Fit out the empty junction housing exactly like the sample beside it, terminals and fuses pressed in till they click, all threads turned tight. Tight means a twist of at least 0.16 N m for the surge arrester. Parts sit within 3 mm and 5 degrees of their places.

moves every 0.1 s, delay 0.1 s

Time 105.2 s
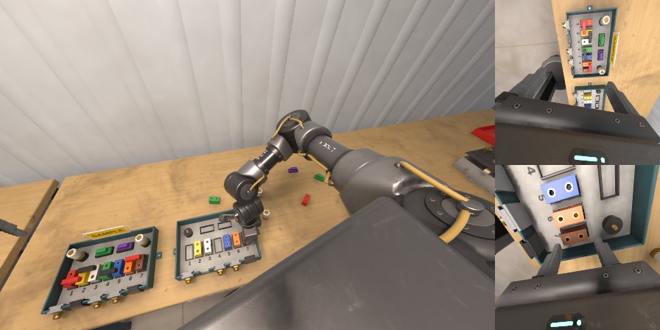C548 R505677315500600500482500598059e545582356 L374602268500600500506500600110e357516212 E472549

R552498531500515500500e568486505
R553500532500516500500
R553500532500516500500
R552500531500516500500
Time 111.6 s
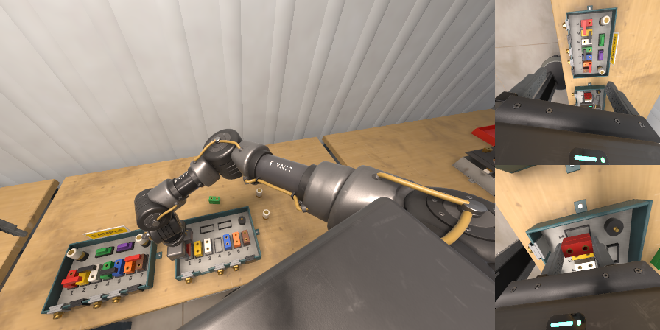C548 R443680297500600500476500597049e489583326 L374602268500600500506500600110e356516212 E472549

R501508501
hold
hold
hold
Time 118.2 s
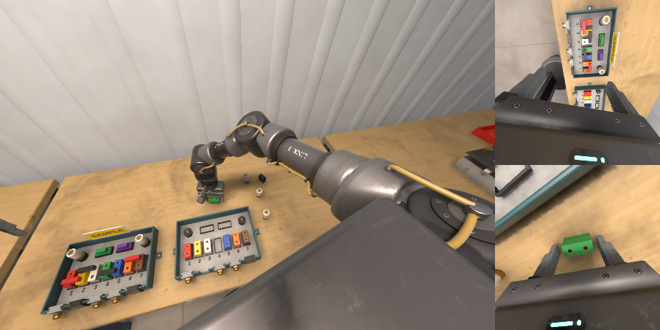C549 R461688355500600500400500503068e507580344 L374602268500600500506500600110e356516212 E472549

R500499500500500500460
R500500500
R500500500500500500460
R500500500500500500490
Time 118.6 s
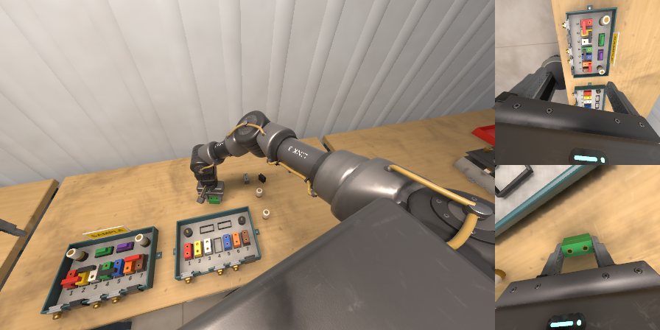C549 R461688355500600500400500503049e507579344 L374602268500600500506500600110e356516212 E472549

R500499500500500500490
R500490500500500500490
R501478499500501500500
R501465496500504500500
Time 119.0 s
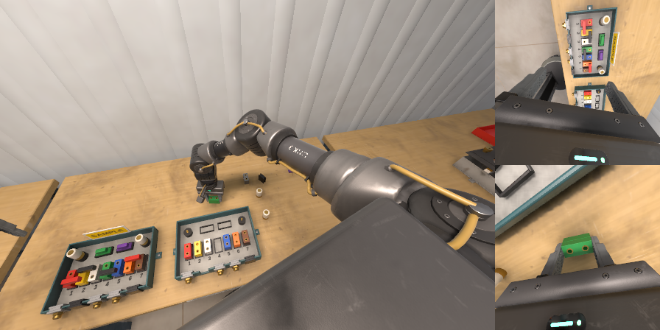C549 R461685354500600500400500503049e508577345 L374602268500600500506500600110e356516212 E472549

R502459490500507500500
R504468482500513500500
R505482476500517500500
R506494472500520500500
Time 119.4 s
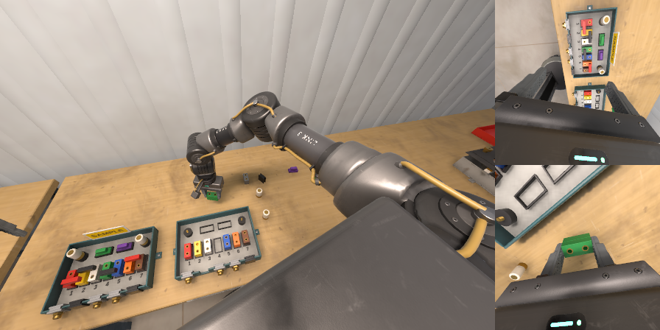C549 R462672348500600500402500519049e513569349 L374602268500600500506500600110e356516212 E472549

R505498472500520500500
R505501472499520500500
R505501472499520500500
R506500472500521500500
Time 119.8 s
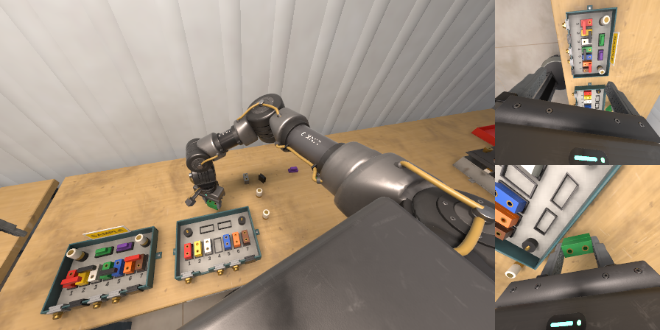C549 R464672337500600500411500545049e515572350 L374602268500600500506500600110e356516212 E472549

R506499472500521500500e499507498
R506500472500520500500e499505498
R505500472499520500500
R505500472499520500500
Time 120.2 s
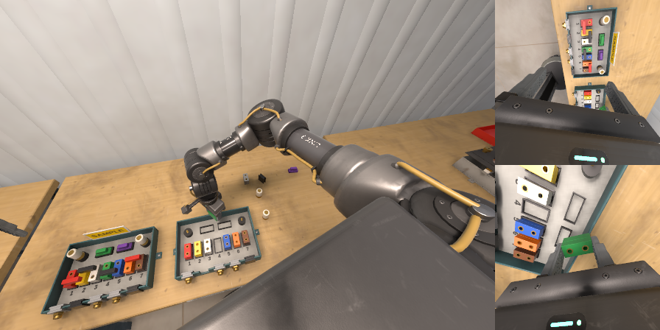C549 R466672327500600500427499568049e515575349 L374602268500600500506500600110e356517212 E472549

R505500472500521500500
R505500472500520500500e493506495
R506500472500520500500e489499495
R506501472499521499500e489501494
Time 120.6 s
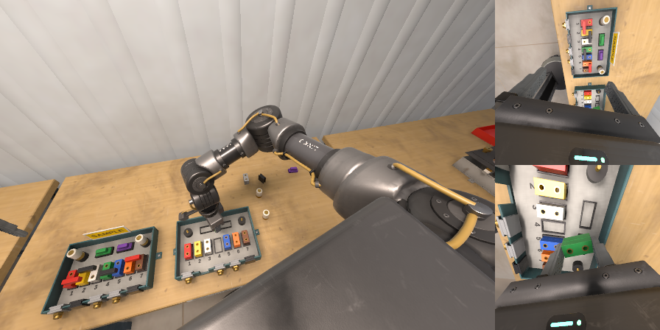C549 R468672316499600500448499585049e513577347 L374602268500600500506500600110e356516212 E472549

R505503472499521499500e490506493
R505509474500519500500
R505516478500516500500
R503521487500510500500
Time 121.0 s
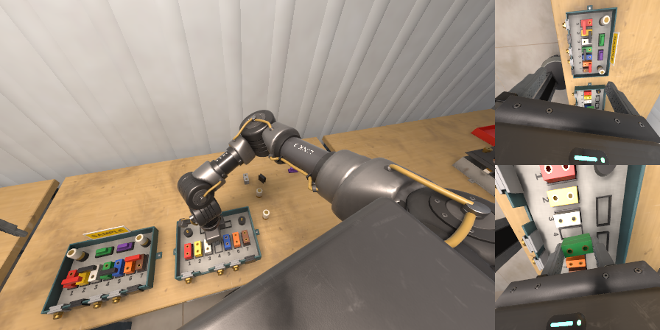C549 R471676306500600500472500596049e510582344 L374602268500600500506500600110e356516212 E472549

R502521495
R501515499
R500508500
hold
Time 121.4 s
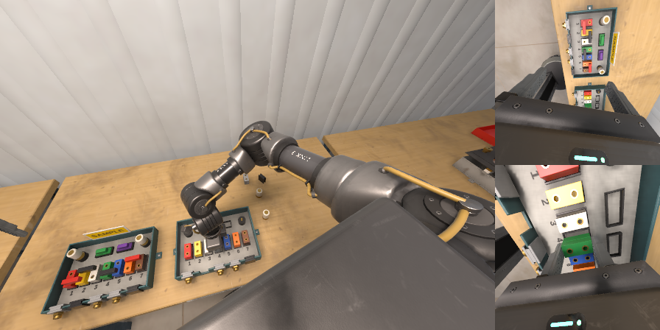C549 R471682304500600500475500597049e510587342 L374602268500600500506500600110e356516212 E472549

hold
hold
R500502499500501500500
R499505499
R499507499
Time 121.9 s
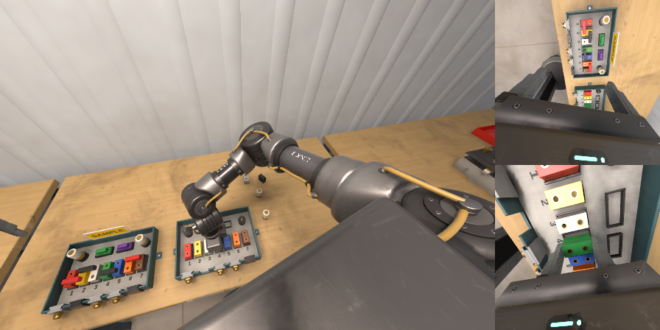C549 R471683304500600500476500597049e510588342 L374602268500600500506500600110e356516212 E472549

R500508500
R500511500
R500513500
R500514500
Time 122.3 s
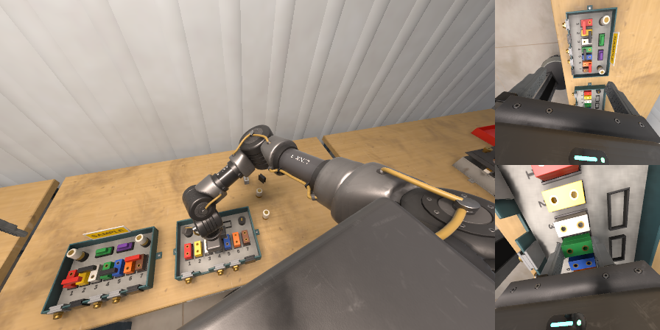C549 R471686304500600500476500597049e510590341 L374602268500600500506500600110e356516212 E472549

R500515500
R500516500
hold
hold
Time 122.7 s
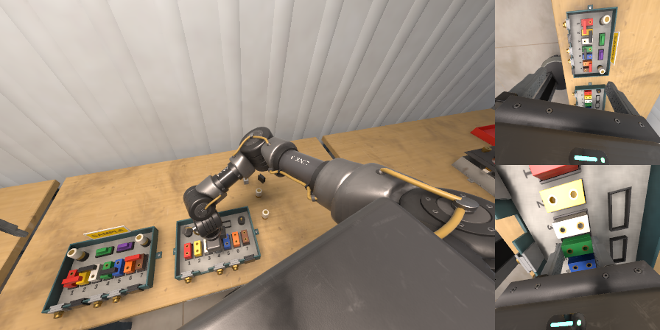C548 R470687305500600500476500597049e509591342 L374602268500600500506500600110e355517213 E472549

hold
hold
R500507499
R500500499
R500498499
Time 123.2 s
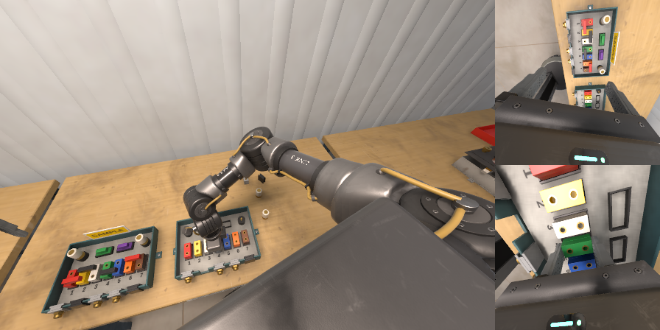C548 R470686305500600500476500597049e510590342 L374602268500600500506500600110e355517212 E471549

hold
hold
hold
hold
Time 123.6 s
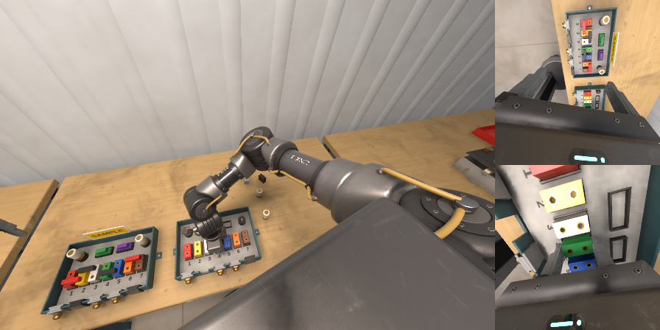C549 R471686304500600500476500597049e510590341 L374602268500600500506500600110e356516212 E472549

R500498499500500500510
hold
hold
hold
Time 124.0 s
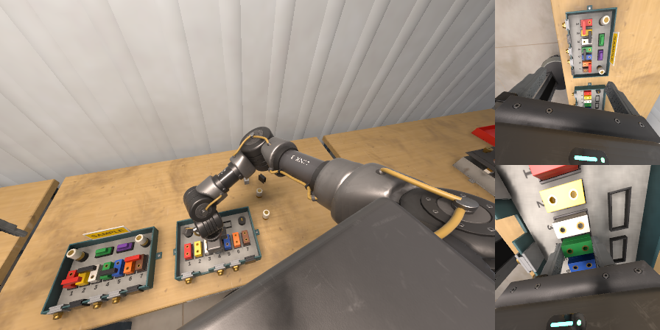C549 R471686304500600500476500597059e510590341 L374602268500600500506500600110e356516212 E472549

R501495500
R501485501500499500500e498487505
R510478503500497500500e504481510
R526476506500493500500
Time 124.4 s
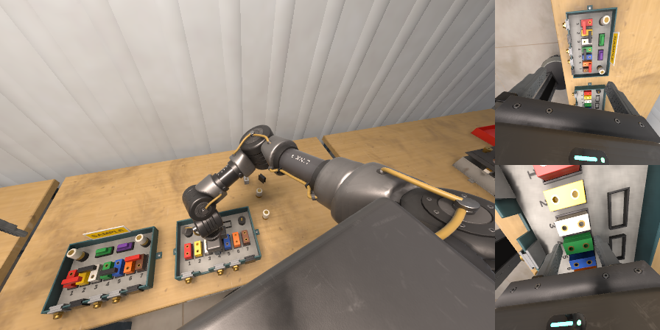C549 R471682304500600500475500597059e510586343 L374602268500600500506500600110e356516212 E472549

R543481509500490500473
R553490511500487500500
R558498512500486500500
R560501512500486500500
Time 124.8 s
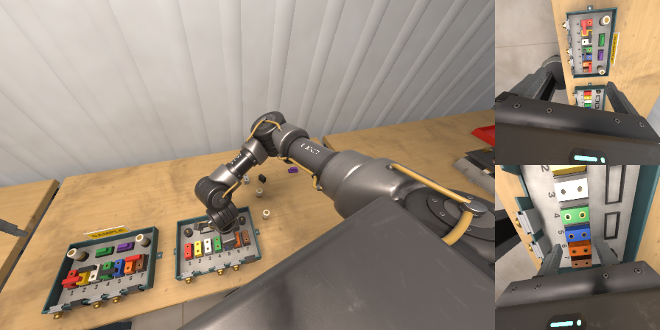C548 R488676308500600501462499592052e526582352 L374602268500600500506500600110e356517212 E472549

R559501512500486499500e553497515
R559500512500485499500e556494513
R558500512500485499500
R559500512500486500500
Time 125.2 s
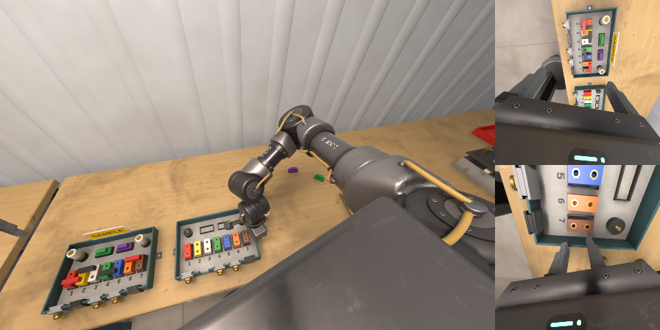C549 R511676313500600501444499583032e548581357 L374602268500600500506500600110e356516212 E472549

R559500512500486500500
R560500513500485500500
R559500512500485500500
R559500512500486500500e579487479
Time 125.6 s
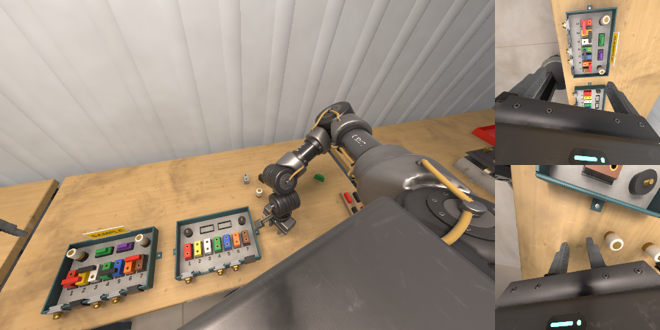C549 R534676318499600500429499570032e579579355 L374602268500600500506500600110e356516212 E472549

R559500511500486499500
R559500512500485500500
R559501512500485500500
R559500513500485500500
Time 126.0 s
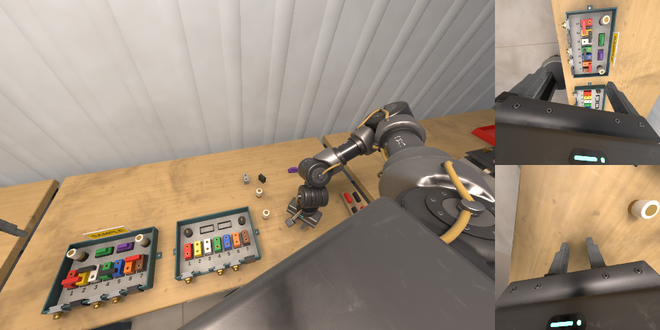C549 R557676323500600500417500555032e609572342 L374602268500600500506500600110e356517212 E472549

R559500512500485500500
R559500512500485500500
R559500512500485500500
R558500512500485500500
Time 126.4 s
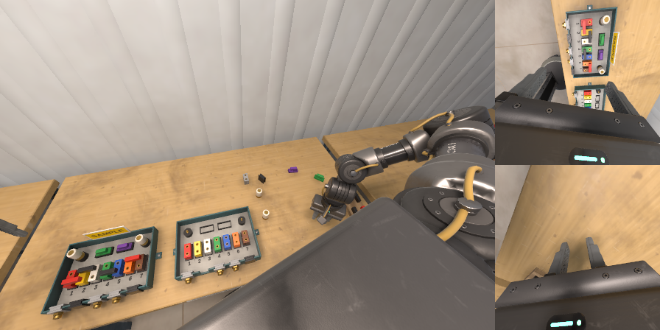C549 R580676328500600500407500538032e629565324 L374602268500600500506500600110e356517212 E472549

R558500512500485500500
R558500512501485500500
R558500512501485500500
R559500512501485500500e514491472
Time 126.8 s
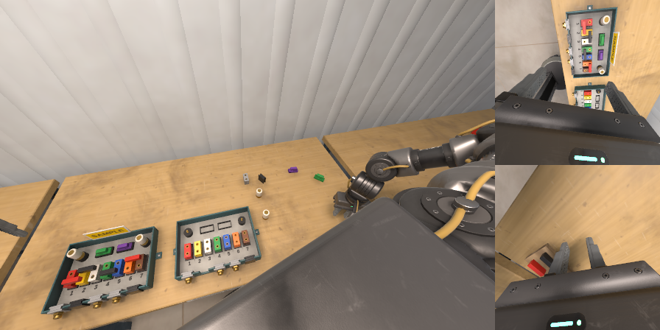C549 R603676333499600500402499519032e639559311 L374602268500600500506500600110e356517212 E472549

R557500513500485500500e510494478
R556500512500486499500e507496484
R547502509500488499500e503498492
R534506506500491499500
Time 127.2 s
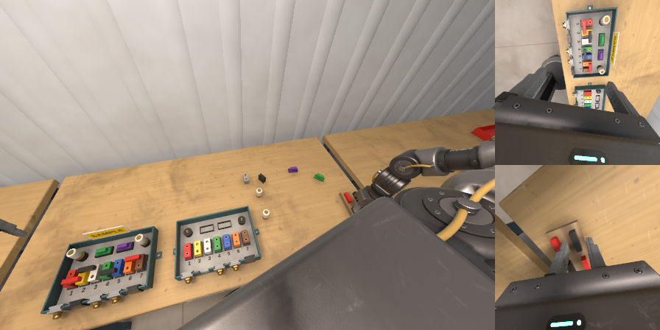C549 R625676338500600500400500499032e642557304 L374602268500600500506500600110e356516212 E472549

R519507504500494500500
R509505502
R503502501
hold
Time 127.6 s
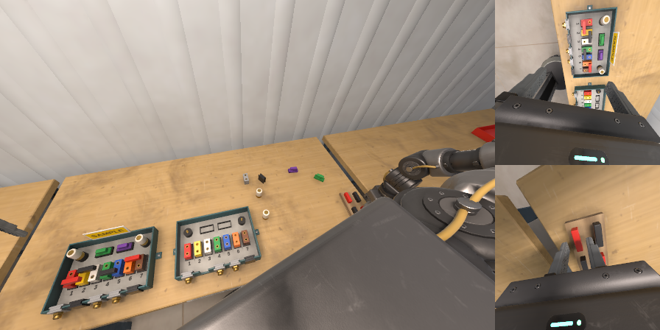C549 R633679339499600500400499492032e642557305 L374602268500600500506500600110e356516212 E472549

R500500500
hold
hold
R500508502
R500515502500499500500
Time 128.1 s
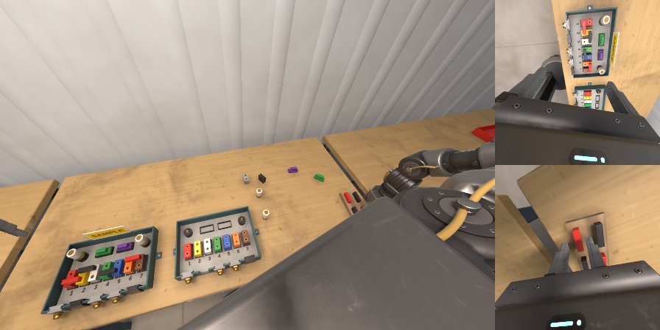C549 R633679339500600500400500492032e642558306 L374602268500600500506500600110e356516212 E472549

R499520502
R500519501500499500500
R500512501
R500504500
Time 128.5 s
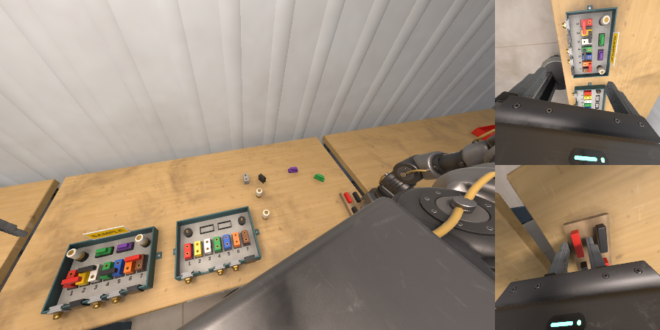C549 R633686340499600500400499491032e638561312 L374602268500600500506500600110e356516212 E472549

hold
R499500499501500500468
R500500500
hold
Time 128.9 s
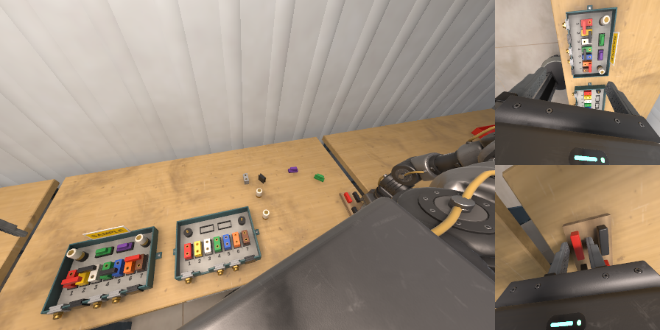C548 R633687340500600500400500491032e638561312 L374602268500600500506500600110e356516212 E472549

hold
hold
hold
hold
